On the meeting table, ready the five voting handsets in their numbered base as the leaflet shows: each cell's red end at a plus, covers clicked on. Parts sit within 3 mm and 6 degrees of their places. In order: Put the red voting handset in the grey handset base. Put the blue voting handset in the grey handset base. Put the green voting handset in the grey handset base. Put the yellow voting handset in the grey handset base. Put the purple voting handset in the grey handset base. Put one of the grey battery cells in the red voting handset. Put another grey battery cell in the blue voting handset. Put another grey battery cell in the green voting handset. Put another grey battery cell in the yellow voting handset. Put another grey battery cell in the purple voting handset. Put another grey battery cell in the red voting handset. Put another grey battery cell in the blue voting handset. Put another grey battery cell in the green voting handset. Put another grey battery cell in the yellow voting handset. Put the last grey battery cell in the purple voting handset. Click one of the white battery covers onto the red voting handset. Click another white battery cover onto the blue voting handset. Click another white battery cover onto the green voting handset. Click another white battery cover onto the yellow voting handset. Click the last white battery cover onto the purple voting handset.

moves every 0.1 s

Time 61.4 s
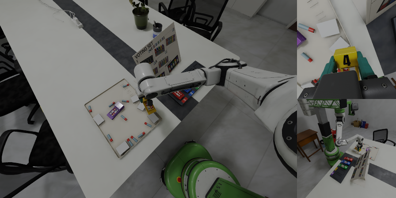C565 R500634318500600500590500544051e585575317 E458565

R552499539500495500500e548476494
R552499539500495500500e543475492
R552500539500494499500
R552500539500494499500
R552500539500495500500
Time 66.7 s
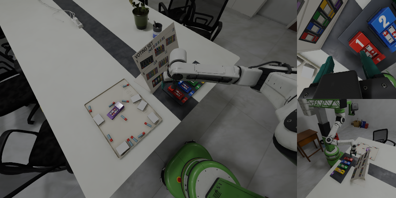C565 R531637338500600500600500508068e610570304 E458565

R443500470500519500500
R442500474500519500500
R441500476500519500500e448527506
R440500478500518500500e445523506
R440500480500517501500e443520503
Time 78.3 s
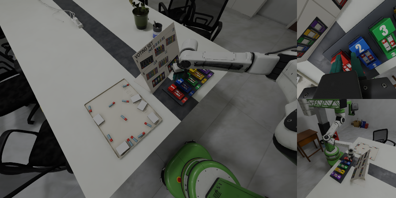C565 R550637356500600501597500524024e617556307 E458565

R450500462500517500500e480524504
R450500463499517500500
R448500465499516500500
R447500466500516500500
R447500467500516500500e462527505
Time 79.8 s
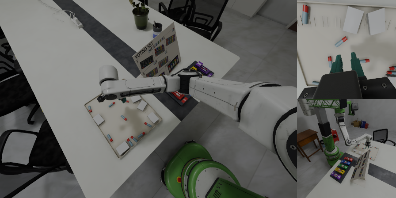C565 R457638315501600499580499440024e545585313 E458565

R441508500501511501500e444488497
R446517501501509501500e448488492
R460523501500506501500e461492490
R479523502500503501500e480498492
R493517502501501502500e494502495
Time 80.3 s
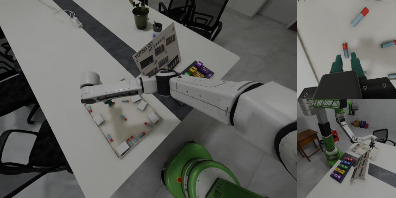C565 R436648315501600499572499431024e521581309 E458565

R499508502
hold
hold
R500499501500500500500
hold
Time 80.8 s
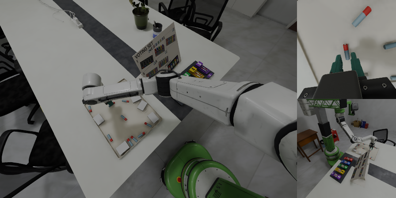C565 R436649316500600500572500431024e521581308 E458565

hold
R500500500
R500501500
R500505500500501500500
R501510500
R501514500500501500500
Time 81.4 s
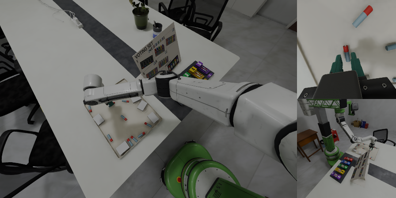C565 R436652316500600500572500430024e521582308 E458565

R500514500
R500512500
R500509500
R500505500
hold
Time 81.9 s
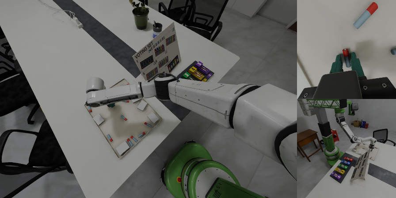C565 R436657316500600500571500430024e520583306 E458565

hold
R501500500500500500476
hold
hold
hold
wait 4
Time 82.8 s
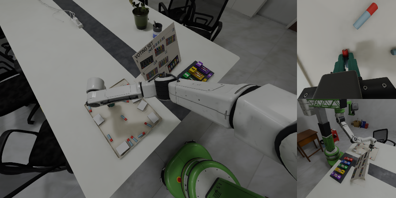C565 R437657316500600500571500430012e520583306 E458565

R500488500
R503476500500499500500e507496509
R513463501500494500500e519495516
R527458501500489500500e531497518
R544465502500484500500e544502516
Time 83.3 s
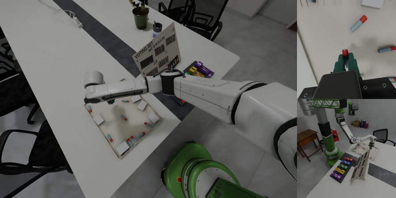C565 R442643316499600501577501436012e528582311 E458565

R556478502499480499500e554506512
R562490502499477499500e559507507
R564497503500475499500e561503505
R565500504500474499500e563497504
R565500505499473498500e563491503
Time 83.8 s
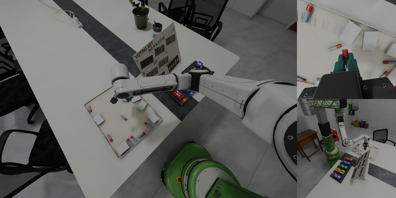C565 R474637318499600501596501473012e560584315 E458565

R565500506499472498500e562485502
R565501508500472499500e563479502
R565501509500472499500e563473500
R564500511499472499500e560469497
R563500513499473499500e557465494
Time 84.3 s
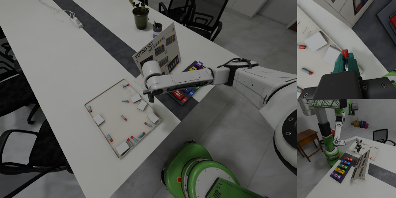C565 R508637322500600501597500524012e593572315 E458565

R563500514499475500500e554463491
R563501515500476500500e551462487
R562502516500478499500
R559505516500481499500
R554509514500484500500
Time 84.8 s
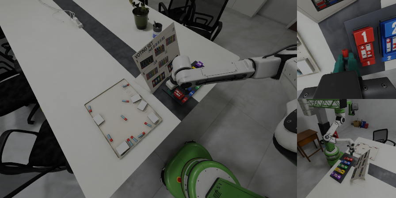C565 R541639330500600500579500561012e619553308 E458565

R538514510500490500500
R520515505
R508510502
hold
R500500500
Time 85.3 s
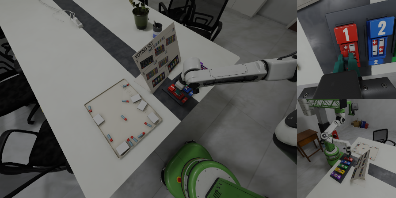C565 R552644333500600500573500568012e624550303 E458565

hold
R500501500
R500505500
R499509500
R499510500
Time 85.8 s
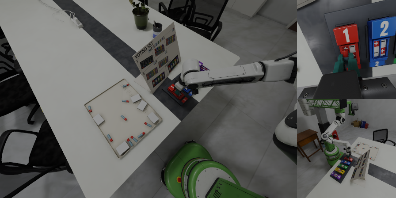C565 R552646333500600500573500568012e623552303 E458565

R500510500
R500508500
R500506500
R500503500
hold
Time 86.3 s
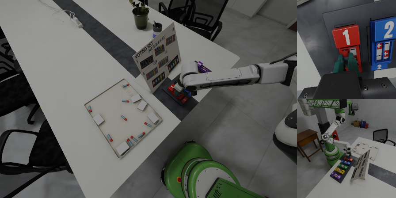C565 R552650333500600500573500568012e622554303 E458565

hold
R500500500500500500511
hold
hold
hold
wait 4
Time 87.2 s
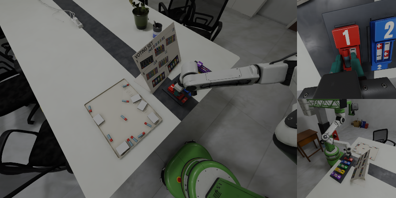C565 R552650333500600500573500568023e622554303 E458565

R499489499
R494478499500501500500e501487506
R477473499500508500500
R459474498500516500500
R446481496500523500500
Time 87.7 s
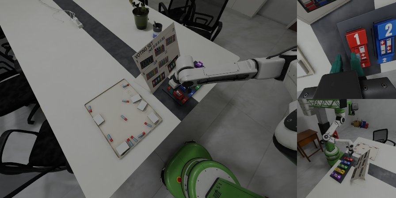C565 R539639333500600500583500555023e619554307 E458565

R441489496500528500500
R438496496500532500500e452536517
R437499496500535500500e447536514
R437500497500537500500e444536509
R437500499500539501500e442534505
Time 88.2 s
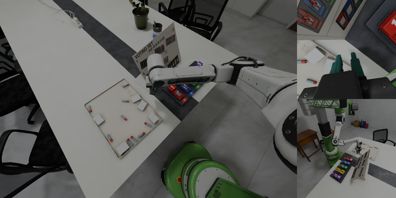C565 R509637331500600500600500503023e593572315 E458565

R438500503500539501500e440528504
R438500507500539500500e438521503
R440500514501538500500e438513504
R442500522501536501500e440504505
R447500532501534501500e443495507
